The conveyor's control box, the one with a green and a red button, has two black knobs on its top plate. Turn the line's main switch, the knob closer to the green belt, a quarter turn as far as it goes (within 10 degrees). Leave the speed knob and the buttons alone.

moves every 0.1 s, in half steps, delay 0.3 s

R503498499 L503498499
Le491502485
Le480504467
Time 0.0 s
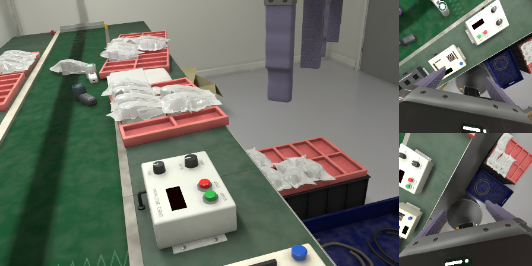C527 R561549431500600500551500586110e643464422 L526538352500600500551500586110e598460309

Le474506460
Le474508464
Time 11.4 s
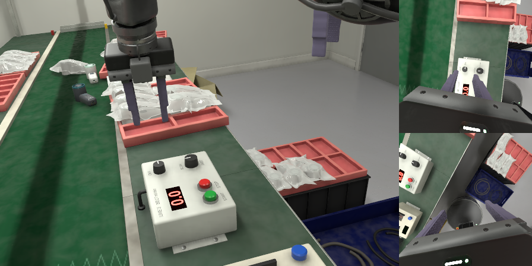C527 R561549431500600500551500586110e644464422 L471571406497597524599500514042e536504333

hold
hold
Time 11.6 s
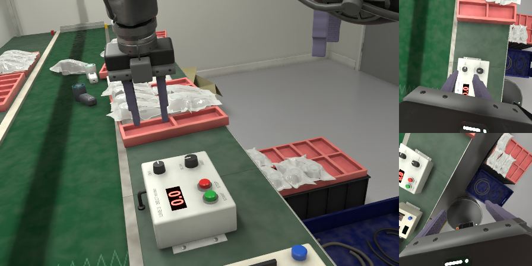C527 R561549431500600500551500586110e644464422 L471571406497597524599500514042e536504333

hold
hold
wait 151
done
